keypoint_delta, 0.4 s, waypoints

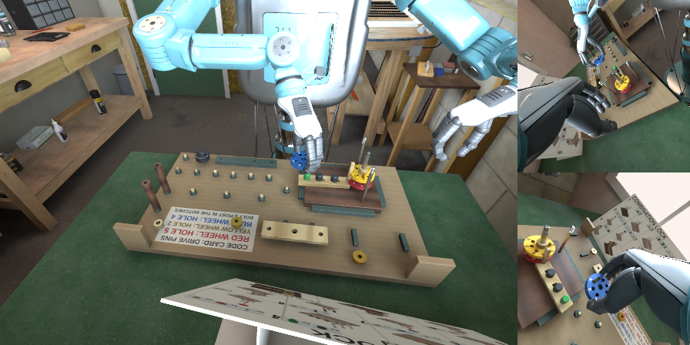R 90 363 453, 0 100 -1, 27 -1 -96, 52, tips 16 13 125, 24 80 126, 6 80 126. L 379 324 417, 1 100 0, 100 -1 7, 28, tips 15 -25 125, 24 -68 126, 6 -68 125. Base. Camera 1306, -2 66 75, 100 3 0

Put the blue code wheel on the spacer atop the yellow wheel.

R592474509494500482509501519t501512499i499495500m500495499 L501500500494500500503500501t501500500i501500499m500500500 B500499500
